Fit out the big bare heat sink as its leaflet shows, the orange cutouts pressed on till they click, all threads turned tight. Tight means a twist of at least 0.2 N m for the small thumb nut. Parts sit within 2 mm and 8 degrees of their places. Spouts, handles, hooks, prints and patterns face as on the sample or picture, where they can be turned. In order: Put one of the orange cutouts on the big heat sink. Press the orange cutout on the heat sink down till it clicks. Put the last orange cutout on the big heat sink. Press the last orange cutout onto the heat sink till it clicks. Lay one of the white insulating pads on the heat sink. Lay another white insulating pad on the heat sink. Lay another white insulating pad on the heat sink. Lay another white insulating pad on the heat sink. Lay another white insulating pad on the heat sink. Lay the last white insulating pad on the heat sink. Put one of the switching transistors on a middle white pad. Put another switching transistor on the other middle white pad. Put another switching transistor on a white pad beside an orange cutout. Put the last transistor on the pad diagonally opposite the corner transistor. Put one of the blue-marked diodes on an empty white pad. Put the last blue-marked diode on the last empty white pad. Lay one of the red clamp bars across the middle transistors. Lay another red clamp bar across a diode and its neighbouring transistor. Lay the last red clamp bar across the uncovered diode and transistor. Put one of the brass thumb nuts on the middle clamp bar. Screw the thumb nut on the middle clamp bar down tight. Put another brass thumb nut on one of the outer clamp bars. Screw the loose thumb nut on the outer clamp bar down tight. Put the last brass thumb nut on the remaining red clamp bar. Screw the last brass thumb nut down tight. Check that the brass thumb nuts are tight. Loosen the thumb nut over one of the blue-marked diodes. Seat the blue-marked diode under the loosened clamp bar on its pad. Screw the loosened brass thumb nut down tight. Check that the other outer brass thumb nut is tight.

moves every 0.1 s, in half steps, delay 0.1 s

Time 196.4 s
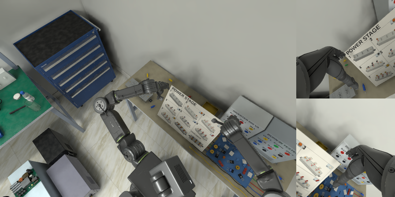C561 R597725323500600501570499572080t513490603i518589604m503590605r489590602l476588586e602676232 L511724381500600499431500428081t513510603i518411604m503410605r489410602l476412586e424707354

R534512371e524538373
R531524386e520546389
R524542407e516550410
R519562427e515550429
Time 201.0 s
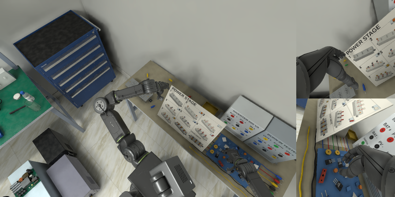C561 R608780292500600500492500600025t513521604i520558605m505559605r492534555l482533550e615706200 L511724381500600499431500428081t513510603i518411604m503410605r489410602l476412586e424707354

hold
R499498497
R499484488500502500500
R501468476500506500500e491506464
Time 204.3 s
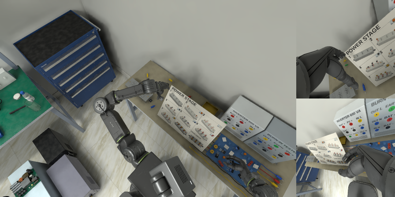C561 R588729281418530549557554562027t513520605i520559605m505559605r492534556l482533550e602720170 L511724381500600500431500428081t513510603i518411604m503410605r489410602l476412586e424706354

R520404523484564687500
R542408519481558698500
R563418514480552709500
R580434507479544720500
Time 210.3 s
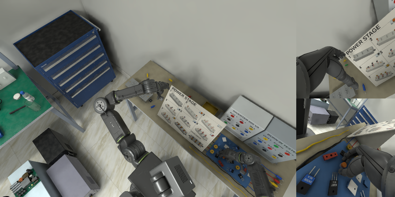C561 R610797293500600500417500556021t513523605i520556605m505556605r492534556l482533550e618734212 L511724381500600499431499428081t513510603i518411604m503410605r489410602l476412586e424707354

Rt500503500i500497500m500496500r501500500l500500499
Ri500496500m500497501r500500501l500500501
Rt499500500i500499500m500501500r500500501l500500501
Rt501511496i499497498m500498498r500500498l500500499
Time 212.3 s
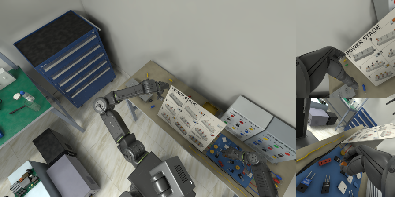C561 R609783292500600500417500556007t513531603i520551605m504551604r492534548l482535543e619728210 L511724381500600499431500428081t513510603i518411604m503410605r489410602l476412586e424707354

R455476452r500501499
R441484439
R432486430
R436488432
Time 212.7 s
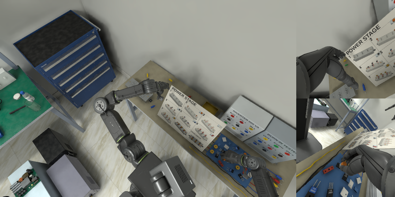C561 R603778285501600500417501556007t513531603i520551605m504551604r491535547l482535543e617727201 L511724381500600499431500428081t513510603i518411604m503410605r489410602l476412586e424707354

R446490443e484486447
R465496462e488490465
R482498482
hold
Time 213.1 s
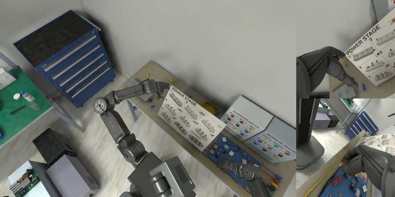C561 R594777276501600500417501556007t513531603i520551605m504551604r491535547l482535543e614725191 L511724381500600499431500428081t513510603i518411604m503410605r489410602l476412586e424707354

hold
hold
hold
B500503500
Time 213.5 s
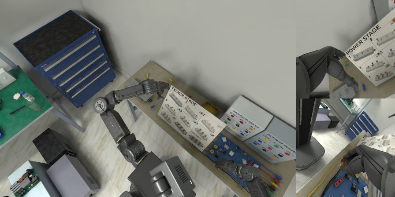C561 R592777275500600500417500556007t513531603i520551605m504551604r491535547l482535543e614725191 L511724381500600499431500428081t513510603i518411604m503410605r489410602l476412586e424707354

B500507499
B499513498
B499519497
B498525496
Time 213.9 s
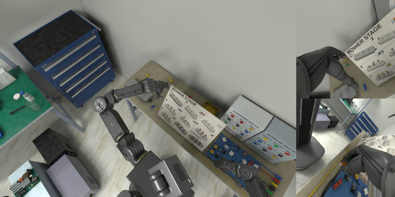C561 R591777276500600500417500556007t513531603i520551605m504551604r491535547l482535543e612725192 L510724382500600500430500428081t513510603i518411604m503410605r489410602l476412586e422707356

B498531496
B498536495
B498541494
B498545493
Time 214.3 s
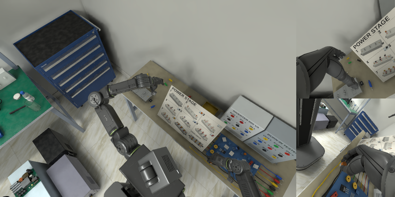C561 R582777283500600500418500557007t513531603i520551605m504551604r491535547l482535543e602725199 L502724390500600500430500429081t513510603i518411604m503410605r489410602l476412586e415707365

B497549493
B497554493
B497558492
B497562491
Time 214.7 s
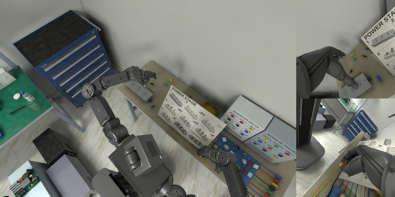C561 R566777296500600500419500559007t513531603i520551605m504551604r491535547l482535543e587725209 L488724404500600500428500431081t513510603i518411604m503410605r489410602l476412586e402707379

B497565490
B497568490
B497571490
B497573490
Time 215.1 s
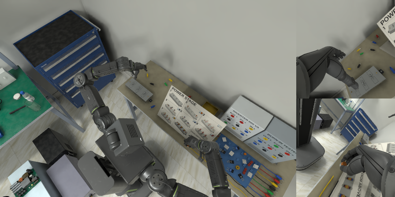C561 R550777309500600500420500561007t513531603i520551605m504551604r491535547l482535543e566725224 L475724420500600500426500432081t513510603i518411604m503410605r489410602l476412586e386707399

Ri498489496m501493497r500501500 B496574489
B496575489
B496576489
B497577489
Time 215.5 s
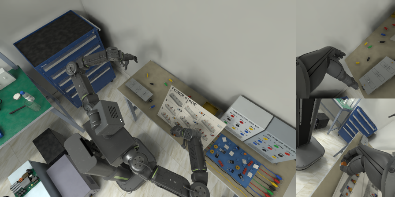C561 R526777330500600500423500563007t513531603i520551605m506551605r492536547l482535543e543725242 L455724443500600500424500435081t513510603i518411604m503410605r489410602l476412586e368707422

B496577489
B496577489
B496576489
B497574489
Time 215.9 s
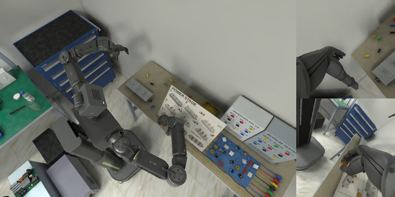C561 R505777350500600500425500566007t513531603i520551605m506551605r492536547l482535543e519725261 L438724465500600499422500437081t513510603i518411604m503410605r489410602l476412586e351707447

B497572490
B497570490
B497568490
B497565491
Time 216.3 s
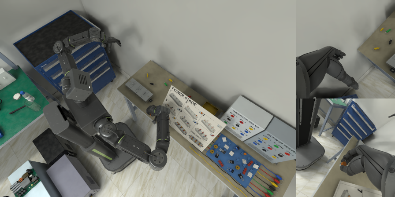C561 R487777369500600500427500568007t513531603i520551605m506551605r492536547l482535543e498725281 L423724486500600499420500440081t513510603i518411604m503410605r489410602l476412586e335707471

B497562491
B497558492
B497554492
B497550493
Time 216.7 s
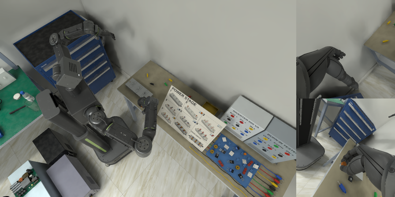C561 R471776386500600500428500570007t513531603i520551605m506551605r492536547l482535543e479725297 L410724505500600499419500442081t513510603i518411604m503410605r489410602l476412586e321707492

B497545493
B498540494
B498535495
B499530496
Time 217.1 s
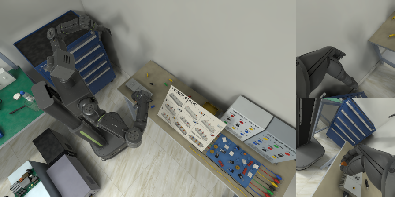C561 R461776397500600500429500571007t513531603i520551605m506551605r492536547l482535543e466725310 L402724517500600499418500443081t513510603i518411604m503410605r489410602l476412586e312707507

B499524497
B499519497
B499513498
B499508499
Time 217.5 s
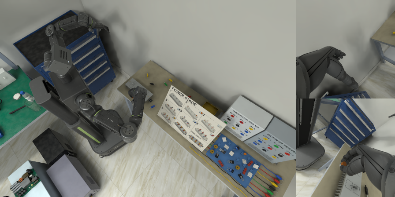C561 R454777405500600500430500572007t513531603i520551605m506551605r492536547l482535543e459725317 L397724525500600499417500444081t513510603i518411604m503410605r489410602l476412586e307706516

hold
hold
Rt503518492
hold
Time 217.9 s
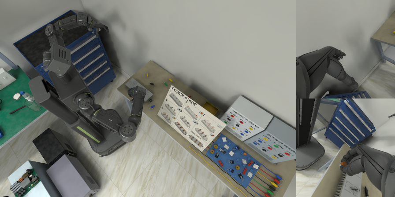C561 R454777405500600500430500572007t513531603i520551605m506551605r492536547l482535543e457725319 L396724526500600500417500444081t513510603i518411604m503410605r489410602l476412586e305706518

hold
hold
R512498503500526500500
R527498507500550500500
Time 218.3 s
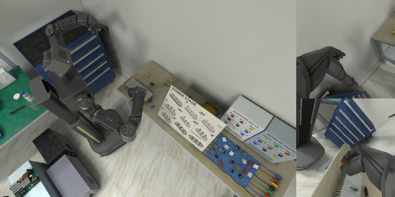C561 R454777405500600500431500572007t514531603i520551605m506551605r492536547l482535543e458725319 L396724526500600500417500444081t513510603i518411604m503410605r489410602l476412586e305707518

R541498511500572500500
R544498514500578500500
R546498514501582498500
R546498514501582498500
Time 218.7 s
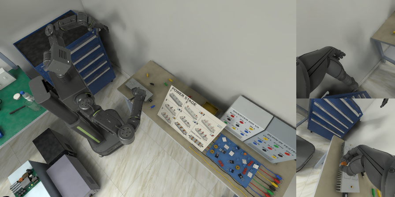C561 R460776407500600499464501593007t514531603i520551605m506551605r492536547l482535543e455725315 L396724526500600500417500444081t513510603i518411604m503410605r489410602l476412586e305707518

R544498514502584499500
R544498514502582499500
R544498514502582499500
R546498514501582498500
